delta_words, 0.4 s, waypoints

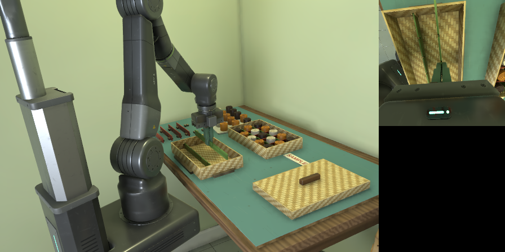R 26 481 1133, -2 100 4, 91 0 40, 2. Base. Camera 554, -3 34 94, 100 10 0

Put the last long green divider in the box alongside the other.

R right 1 down 7 near 3 tipaway 0 close 2 B500500500
